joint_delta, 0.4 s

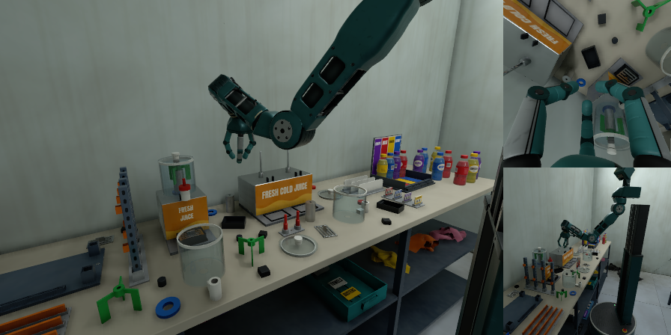R joints 0 34 89 -49 -114 -94, 566 -86 290, 21 -9 -97, 26 96 -3, 31, tips 0 -24 152, 21 12 153, -21 12 153. Torso joints 811. Base. Camera 1 501 452, 63 -73 -24, -76 -65 -4

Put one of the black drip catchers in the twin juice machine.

R500502504498496495500t500500500i500500500m500500500 T472 B500500500
